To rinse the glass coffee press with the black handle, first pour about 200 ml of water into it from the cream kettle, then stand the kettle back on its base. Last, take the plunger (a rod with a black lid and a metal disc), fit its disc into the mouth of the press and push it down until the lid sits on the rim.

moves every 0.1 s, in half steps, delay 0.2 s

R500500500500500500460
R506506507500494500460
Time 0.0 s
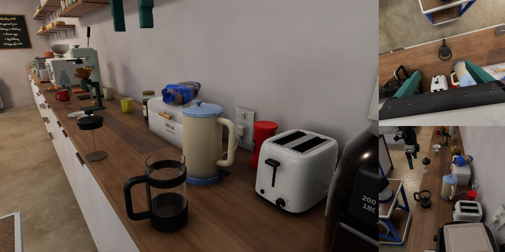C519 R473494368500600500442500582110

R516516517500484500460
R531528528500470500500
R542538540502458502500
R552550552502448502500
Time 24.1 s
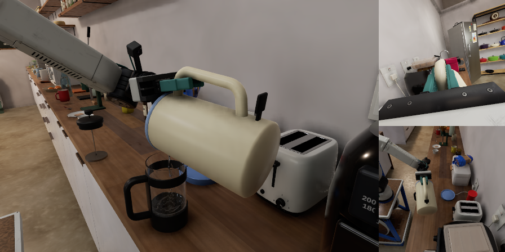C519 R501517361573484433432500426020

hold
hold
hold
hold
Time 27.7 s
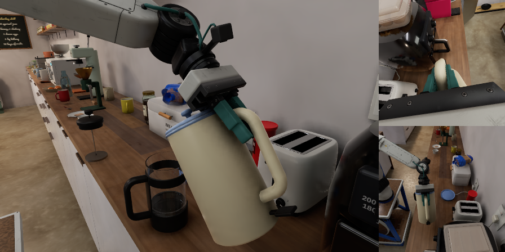C519 R523537340552570451432500427020

R515508486524500525500
R513508487524500525500
R512508489526500527500
R511508494527500529500
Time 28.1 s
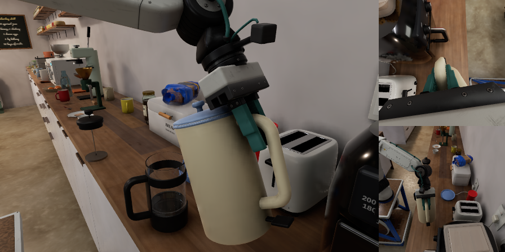C519 R527539337537586465432500427020

R511514504529500530500
R501504541524500525500
R493496579514500517500
R487494599509500512500
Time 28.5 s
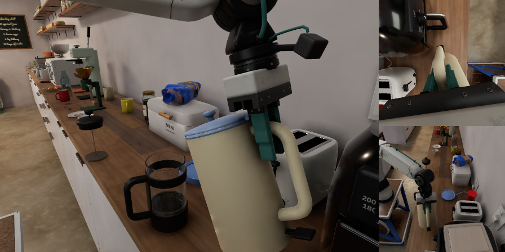C519 R530543336518597484432500426020

R487502601511500512500
R488500597508500508500
R487498597508500508500
R488500597508500508500
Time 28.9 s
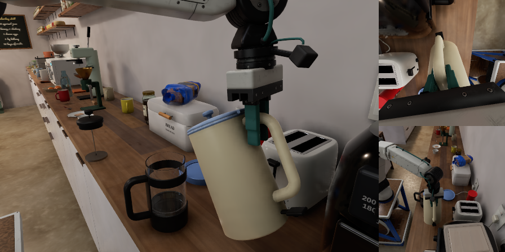C519 R528544355507599493432500426020

R488498597506500507500
R487500599506498509500
R487496599508498508500
R488498597510500508500
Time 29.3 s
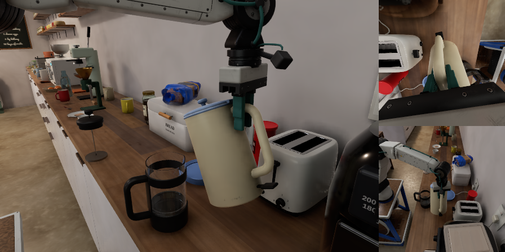C519 R526545377501600498432500426020

R488498595508500508500
R488498597508500510500
R488498597508500508500
R489500588508500507500
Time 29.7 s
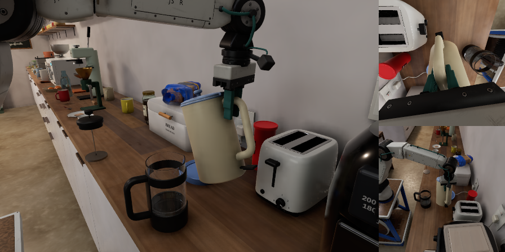C519 R523546398495600505433500426020

R491506580508498508500
R495522552
R497538523503500503500
R497544505
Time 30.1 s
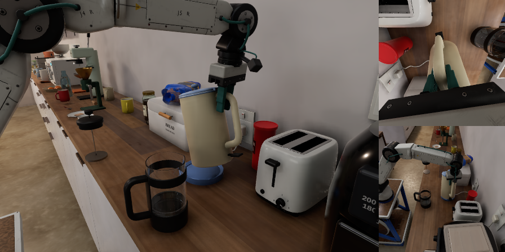C519 R521547419489599510433500426020

R498548498
R498540498
R500530498
R498522500
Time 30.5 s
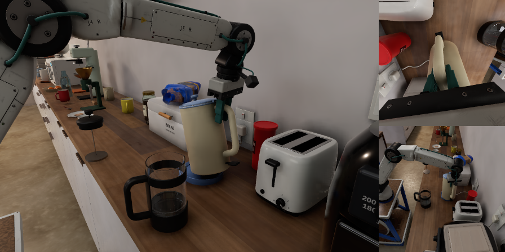C519 R521558422489599511433501426020

hold
hold
R497514503
R498504500
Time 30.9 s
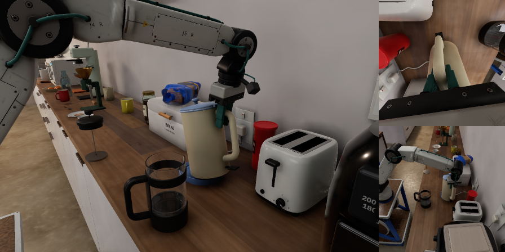C519 R521560421488599512433501426020

R500494498
R500484500500500500500
R495480505
R488482513502500500500
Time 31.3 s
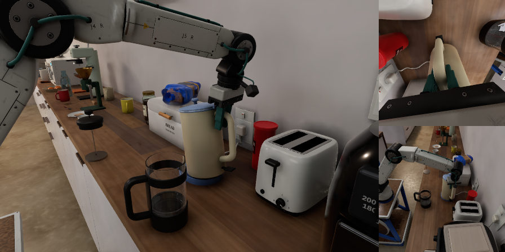C519 R521562422488599512433500426020

R483488518504500499500
R484492520504498499500
R484494520504498499500
R485492516
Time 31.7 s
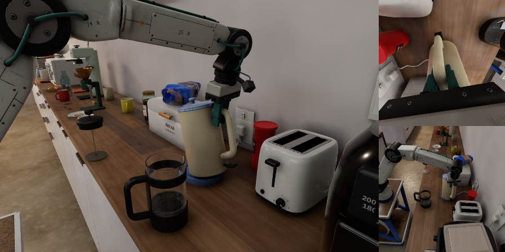C519 R519560424489599512433501425020

R492494508
R497494503
hold
R498494500502500502500
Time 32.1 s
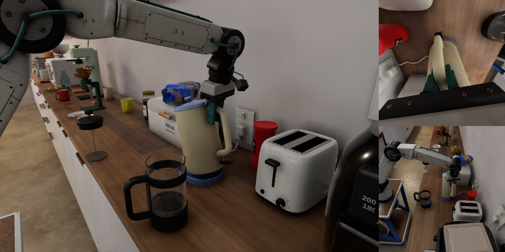C519 R516559427490599513434503425020

hold
R498494498505500505500
R497496497508500508500
R500500492508502510500
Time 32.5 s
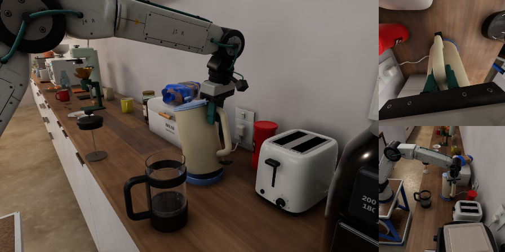C519 R516560428490599513434503425020

R506502490508502510500
R508504490508500510500
R508504492508500510500
R508504492510500508500
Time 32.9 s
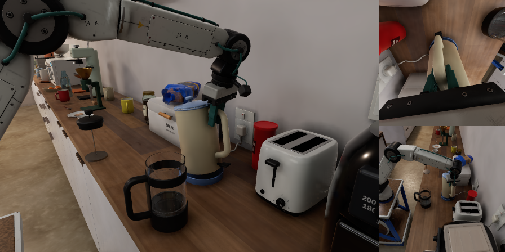C519 R516561426484597518433503425020

R507502492508500508500
R503498495506500507500
hold
hold
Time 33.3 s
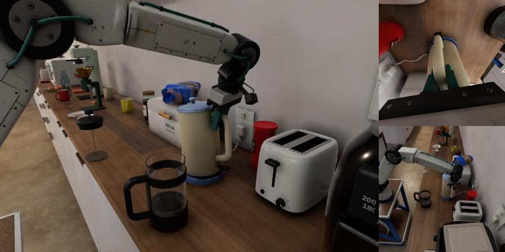C519 R518563425479595523433503426020

hold
hold
hold
R498494498
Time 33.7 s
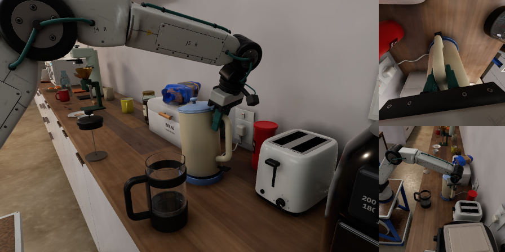C519 R519563425478595524433503425020

R498496498503500505500
hold
R500494500
R500492500502500502500
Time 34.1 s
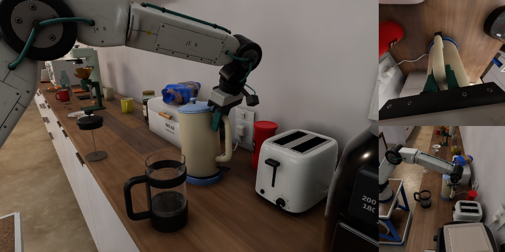C519 R518563424478594524433503425020

hold
R500496498505500503500
R503498495506500507500
R507500492506500509500
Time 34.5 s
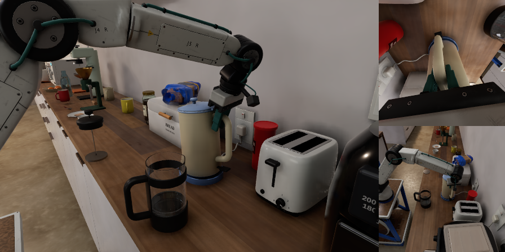C519 R519563424478595524433503425020

R507502492506500507500
R505500493507500505500
R507502492508500507500
R507506492506500509500
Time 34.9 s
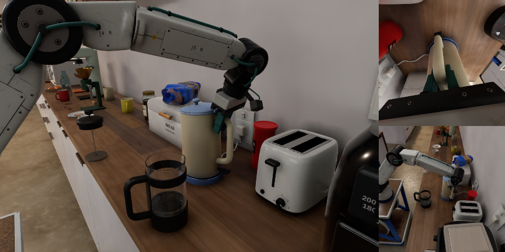C519 R520565423475593526433503426020

R505506495506500509500
R503504495
R502502498
hold
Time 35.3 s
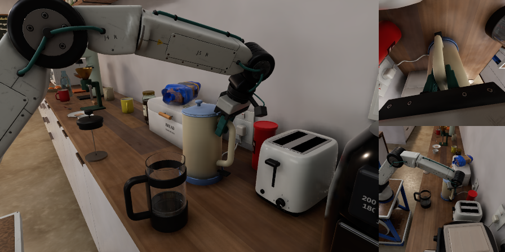C519 R521567422471591530433503426020

hold
R500494500503500503500
hold
hold
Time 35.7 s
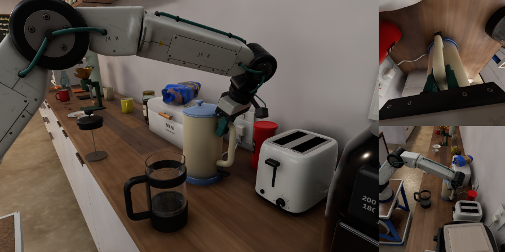C519 R521567422470590531433503426020

R500494498502500502500
hold
R500494500
hold
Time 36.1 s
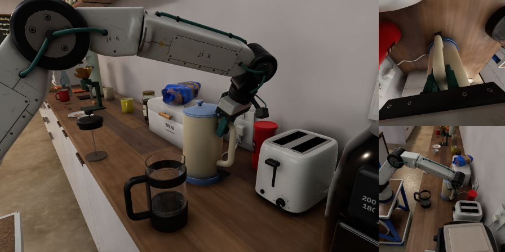C519 R521567422470590531433503426020

hold
hold
R498500500500500500528
hold
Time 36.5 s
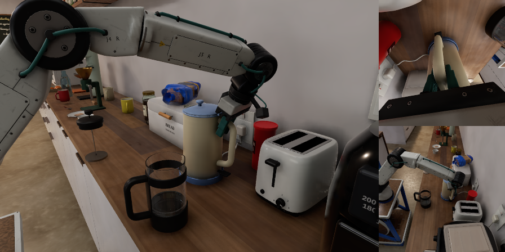C519 R521567422470590531433503426020

hold
hold
hold
hold
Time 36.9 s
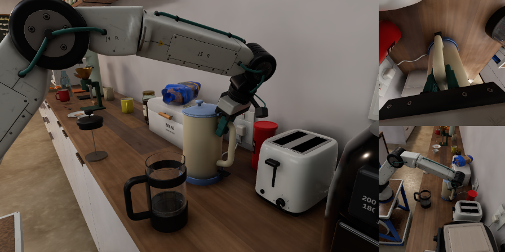C519 R521567422470591530433503425020

R500500500
hold
hold
R505486495500500498500
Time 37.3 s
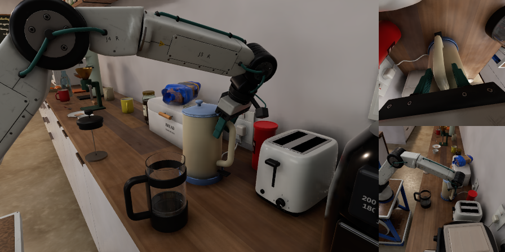C519 R521567422470590531433503426048

R510472490
R513454485
R515440482
R506426490492500493500
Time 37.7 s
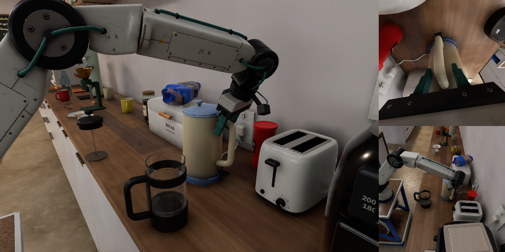C519 R522564421471591530433504426048

R495420505485500489500
R483414516480500484500
R476420522477502480500
R457442538479500480500
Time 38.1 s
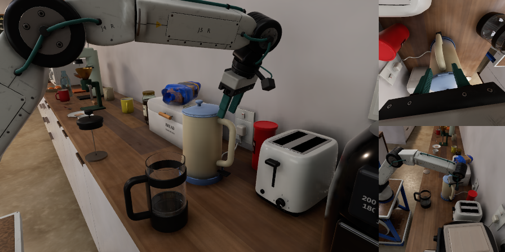C519 R524548419475593525433503425048

R444474551482500485500
R440488554487500488500
R447496548492500490500
R459498536494500491500
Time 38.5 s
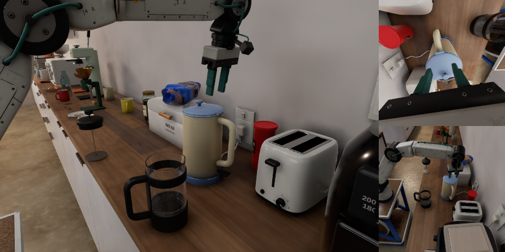C519 R517536425487598512433500426048

R473498524495500495500
R486500511
hold
hold
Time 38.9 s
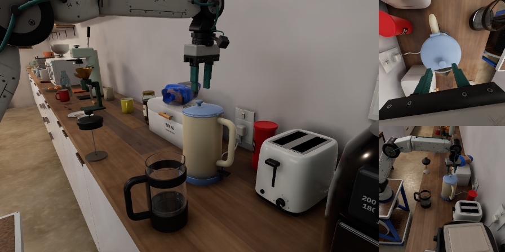C519 R506535435495600505433500426048

hold
hold
hold
R502500500
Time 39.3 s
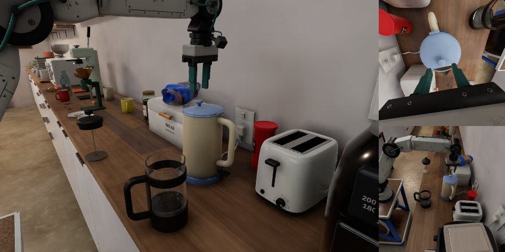C519 R505535436495600505433500426048

hold
hold
hold
R498514500
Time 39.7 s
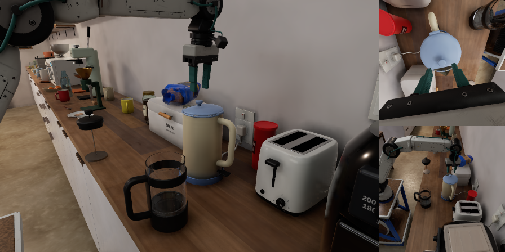C519 R505535436494600505433500426048

R498530502
R500538502
R500538500
R500534498
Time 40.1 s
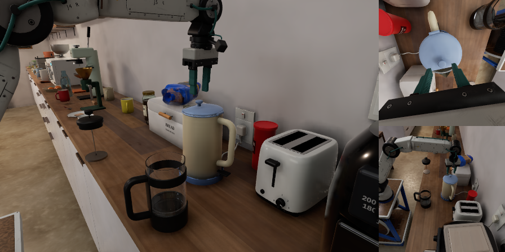C519 R505538436494600505433500426048

R498526500
R498514500
R500504500
hold
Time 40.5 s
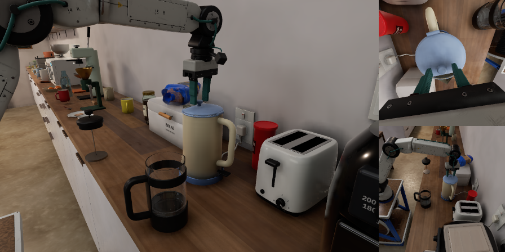C519 R505546436494600505433500426048

hold
R500500500500500500470
hold
hold
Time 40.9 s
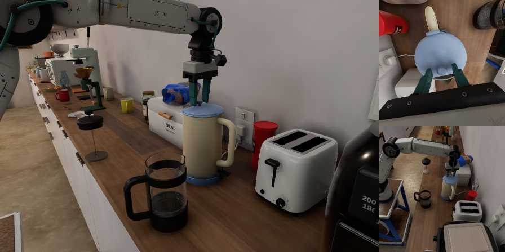C519 R505546436494600505433500426048

hold
hold
hold
R500500500500500500492
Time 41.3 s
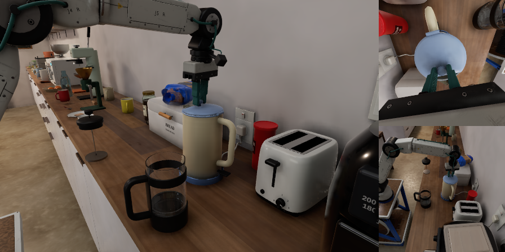C519 R505547436494600505433500426023

hold
hold
R500498500
R500494500
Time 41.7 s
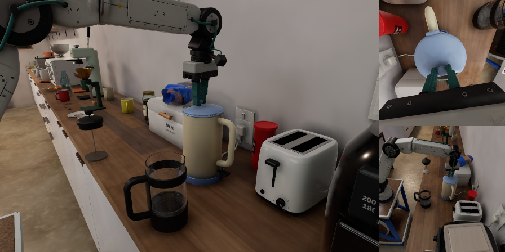C519 R505547436494600505433500426023

R502492498502500502500
R502490498
R503490497502500502500
R503490497502500502500
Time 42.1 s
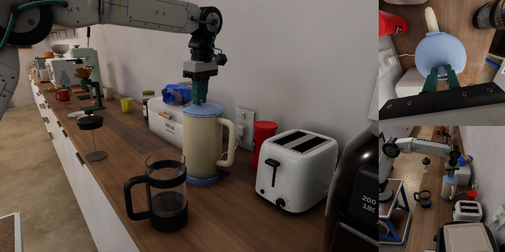C519 R505546436494600505433500426023

R503490497503500503500
R503488497
R503490497502500502500
hold
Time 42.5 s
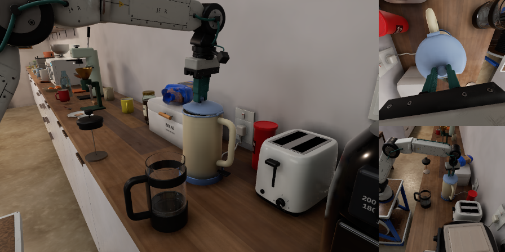C519 R506544435492599507433500426023

R500500500500500500500
R500500500
hold
R502496500
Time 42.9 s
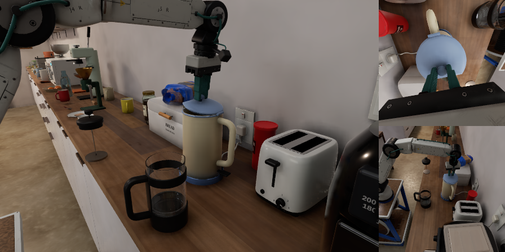C519 R506542435491599508433500426023

R503492497503500503500
R505486495506500507500
R510480492508500508500
R512476489510500510500
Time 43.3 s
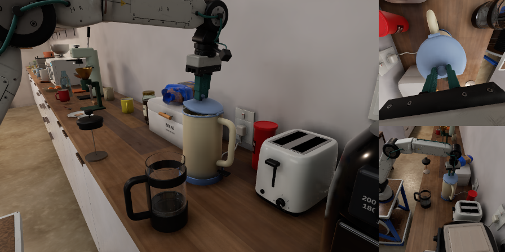C519 R507542434490599509433500425023

R517474486511500512500
R519474484511500512500
R520478481511500512500
R520480481513500512500
